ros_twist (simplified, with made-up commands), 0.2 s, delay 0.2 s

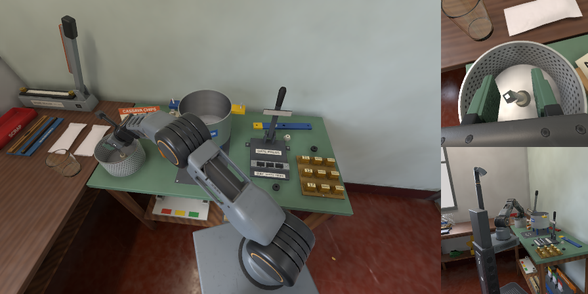R 603 463 139, 34 70 -63, 90 -43 0, 43. Base. Head -14 52. Camera 13 148 732, 60 -15 -79, -25 -97 0

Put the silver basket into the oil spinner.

twist: {linear: {x: 0.000, y: 0.001, z: -0.002}, angular: {x: 0.00, y: 0.00, z: 0.00}}
gripper: {position: 0.003}
cmd_vel: {linear: {x: 0.000, y: 0.000}, angular: {z: 0.00}}
head: {pan: 0.00, tilt: 0.00}
